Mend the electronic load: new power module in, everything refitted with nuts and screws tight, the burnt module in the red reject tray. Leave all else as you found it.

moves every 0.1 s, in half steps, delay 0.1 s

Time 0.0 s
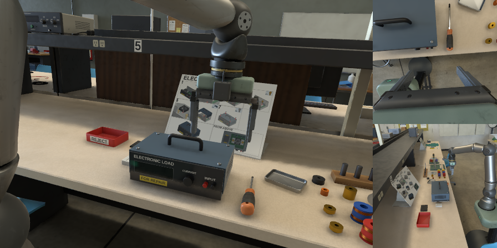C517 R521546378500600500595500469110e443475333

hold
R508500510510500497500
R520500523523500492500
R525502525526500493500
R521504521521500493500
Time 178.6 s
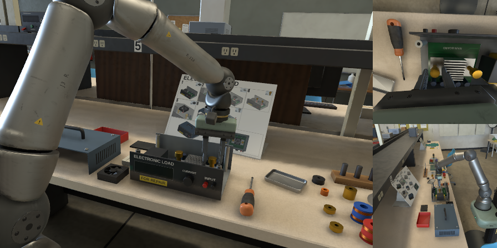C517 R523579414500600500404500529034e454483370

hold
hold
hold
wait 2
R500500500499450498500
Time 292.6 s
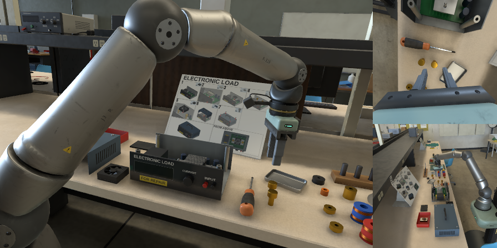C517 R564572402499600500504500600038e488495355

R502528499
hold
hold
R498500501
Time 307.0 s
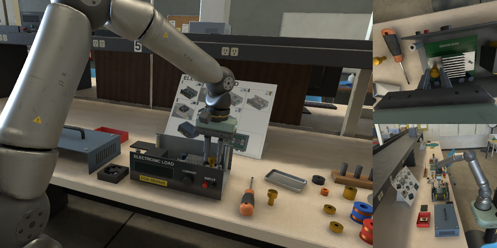C517 R523579414500600500408500540029e452483372

R500500500500490500500
R500500500500450500500
R500500500500406500500
R500500500500386500500
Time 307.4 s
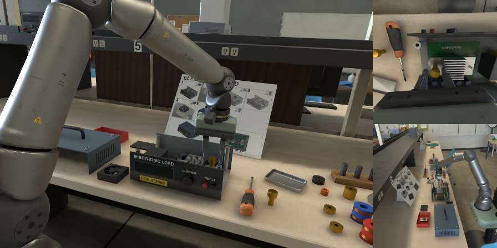C517 R524579414500600500401500515034e453483371

R500500500500382500500
R500500500500382500500
R500500500500382500500
R500500500500382500500
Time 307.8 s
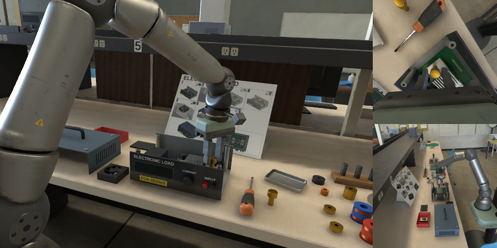C517 R523579414500600500426500432034e455482368

R500500500500382500500
R500500500500384500500
R500500500500384500500
R500500500500382500500
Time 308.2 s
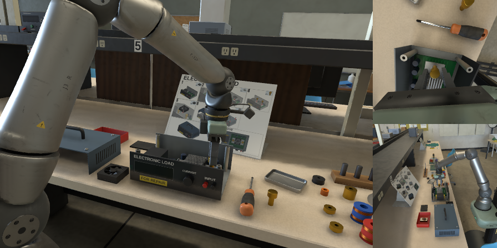C517 R523579414500600500507500400034e458482365

R500500500500382500500
R500500500500382500500
R500500500499382498500
R500500500499382498500
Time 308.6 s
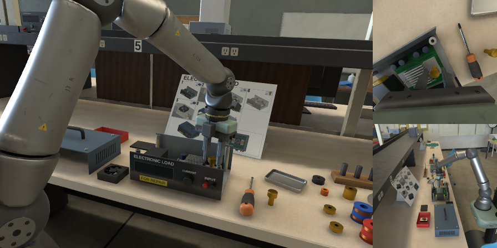C517 R524579414500600500582500443034e460482362

R500500500498382501500e515502482
R500500500498384501500
R502500499500384500500
R500500500500382500500
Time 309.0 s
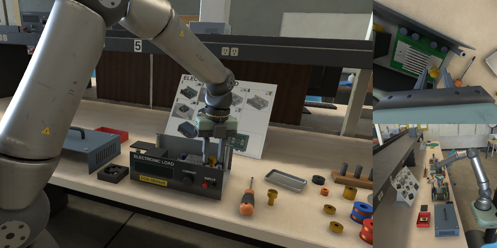C517 R523579414500600500596500529034e463482359

R500500500500382500500
R500500500500384500500
R500500500500382500500
R500500500500382500500
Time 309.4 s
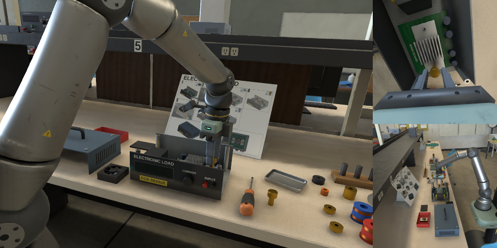C517 R524579414500600500538500593034e465482356

R500500500500390500500
R500500500500432500500
R500500500500476500466
hold
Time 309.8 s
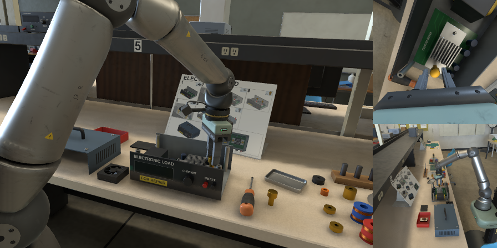C517 R524579414500600500474500597034e467483354

hold
hold
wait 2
R500500500500550500500
R500500500500600500500
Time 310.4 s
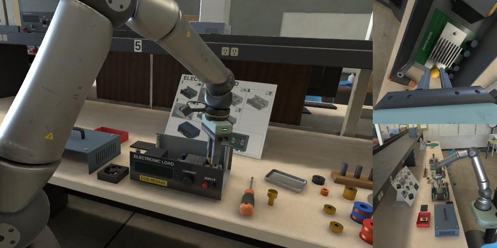C517 R524579414500600500479500598023e467482354

R500500500500616500500
R500500500500618500500
R500500500500618500500
R500500500500618500500
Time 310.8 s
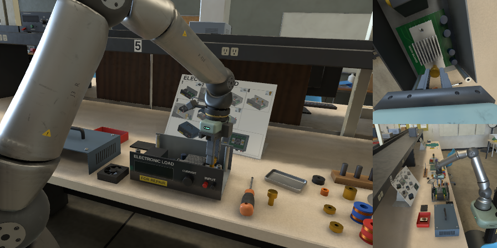C517 R523579414500600500562500578023e465482357

R500500500500618500500
R501500502500618500500
R501500502500618500500
R501500502502618499500
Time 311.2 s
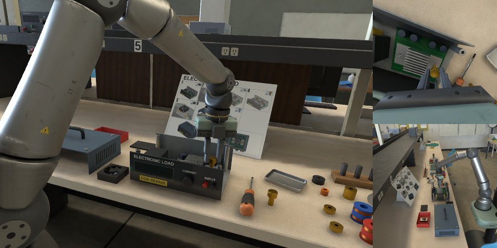C517 R523579414500600500600500500023e462482359

R501500502502616499500
R503500501500618500500
R503500501500618500500
R503500501499618498500
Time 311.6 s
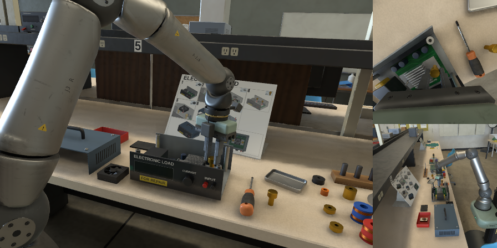C517 R523579414500600500563500422023e460482362

R503500501499618498500
R503500501499618498500
R504500500499618498500
R504500500499618498500
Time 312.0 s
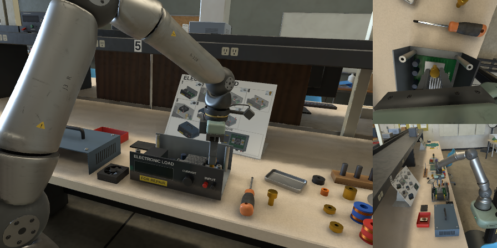C517 R523579414500600500478500402023e458482365

R503500498499618498500
R503500498499618498500
R503500498499618498500e494502510
R503500498499618498500
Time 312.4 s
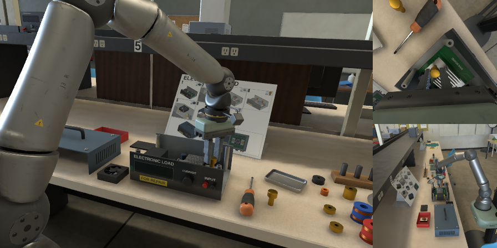C517 R523579414500600500410500456023e455483368

R503500498500618500500
R501500497500610500500
R501500497500568500500
R501500497500524500510
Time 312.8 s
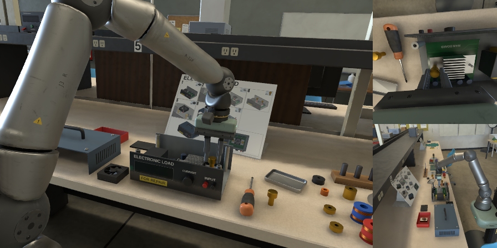C517 R523579414500600500407500536024e453483371

hold
hold
hold
R500500500500490500500
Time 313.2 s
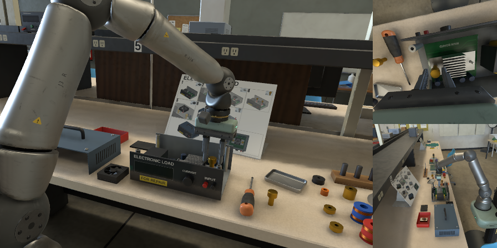C517 R523579414500600500408500540033e453483371

R500500500498450501500
R500500500498406501500
R500500500500386500500
R500500500502382499500
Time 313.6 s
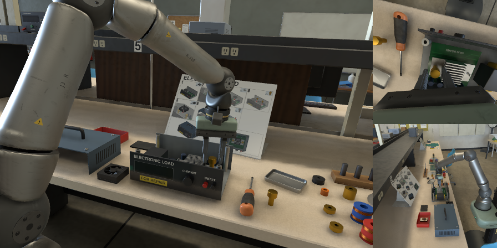C517 R523579414500600499400500493033e454483370

R500500500500382500500
R500500500500384500500
R500500500500382500500
R500500500500382500500
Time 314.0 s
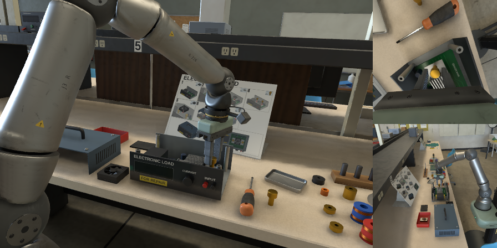C517 R523579414500600500443500418033e456482366

R500500500498382501500
R500500500498382501500
R500500500500384500500
R500500500500384500500
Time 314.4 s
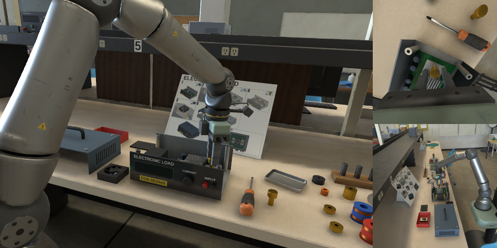C517 R523579414500600500529500404033e459482364

R500500500500382500500
R500500500500382500500
R500500500500382500500
R500500500500382500500
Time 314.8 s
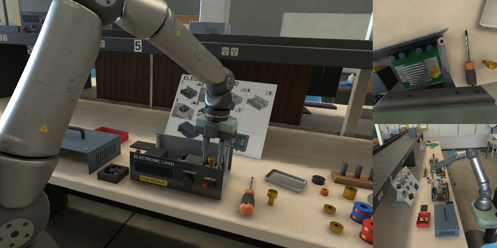C517 R523579414500600500593500463033e461482361

R500502500498382501500
R500500500500382500500
R501500502500382500500
R500500500500382500500
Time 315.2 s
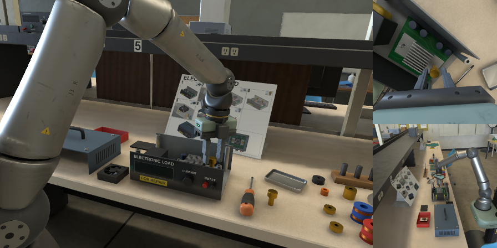C517 R523579414500600500587500549033e463482359

R500500500500382500500
R499500498500382500500
R500500500500382500500
R500500500500392500500
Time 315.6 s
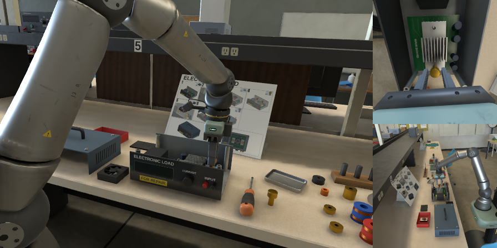C517 R523579414500600500515500599033e466482356

R500500500500434500500
R500500500500476500466
hold
hold
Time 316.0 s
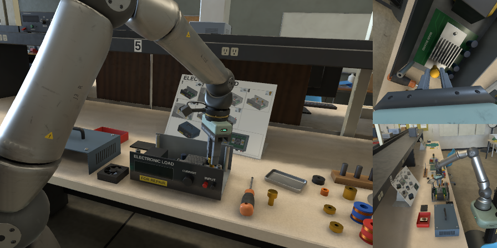C517 R523579414500600500474500597024e467483354

hold
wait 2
R500500500500550500500
R500500500500600500500
R500500500500616500500
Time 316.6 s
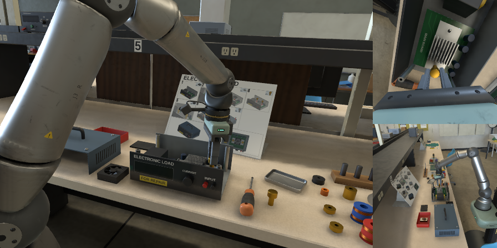C517 R523579414500600500500500600024e467482355

R500500500500618500500
R500500500500618500500
R500500500500618500500
R500500500500618500500
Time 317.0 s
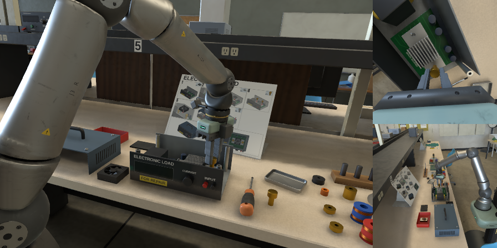C517 R523579414500600500578500563024e464482358

R500500500500618500500
R501500502500618500500e495500507
R501500502500618500500
R503500501500616500500
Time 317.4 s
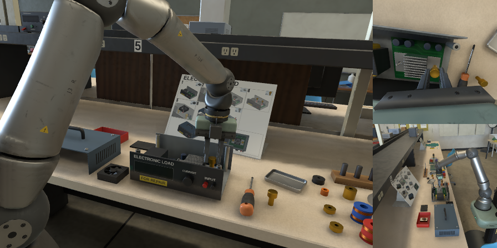C517 R523579414500600500598500478024e462482360

R503500501500618500500
R503500501500618500500
R503500501500618500500
R503500501500618500500
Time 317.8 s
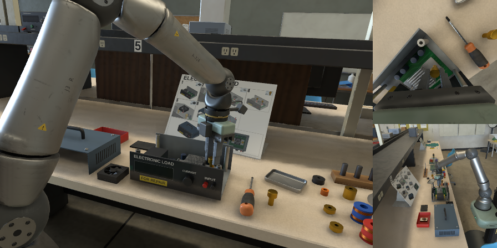C517 R523579414500600500544500410024e460482363

R503500501500618500500
R503500501500618500500
R502500499500618500500
R502500499499618498500
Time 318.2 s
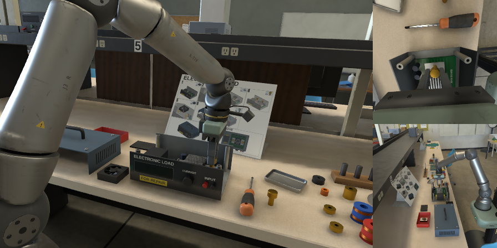C517 R523580414500600500457500410024e457482365

R502500499500618500500
R502500499500618500500
R502500499500618500500
R502500499500618500500
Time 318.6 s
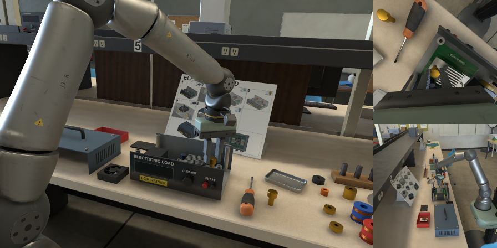C517 R523580414500600500403500477024e455483369

R502500499500610500500
R502500499500568500500
R502500499500524500510
hold
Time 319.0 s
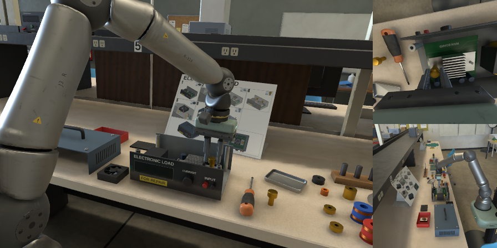C517 R523580414500600500408500540024e452483372

hold
hold
R500500500500490500500
R500500500500450500500
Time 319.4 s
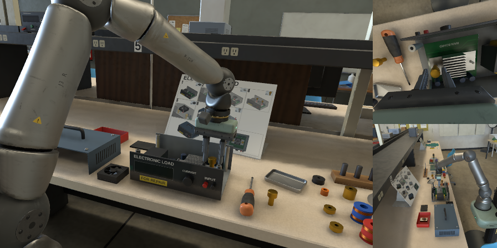C517 R524580414500600500408500539034e452483372

R500500500500406500500
R500500500500386500500
R500500500500382500500
R500500500500382500500
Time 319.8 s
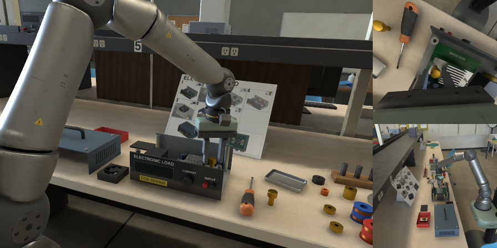C517 R524580414500600500404500471034e454483370

R499500498500382500500
R498500501500382500500
R500500500500382500500
R500500500500384500500
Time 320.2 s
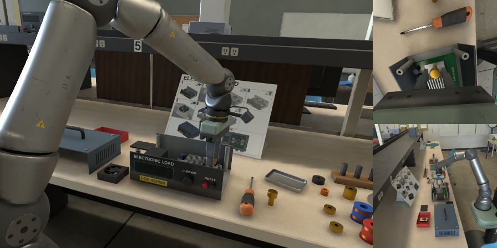C517 R523580414500600500463500407034e457482366

R500500500499382498500
R500500500500382500500
R500500500498382501500
R500500500498384501500
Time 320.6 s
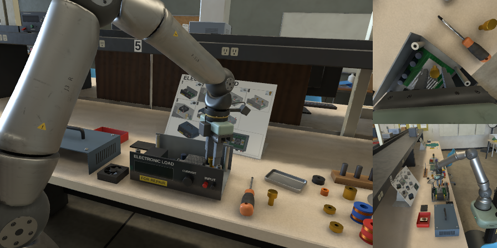C517 R524580414500600500550500413034e459482363

R500500500500384500500
R500500500500382500500
R500500500500382500500
R500500500500382500500
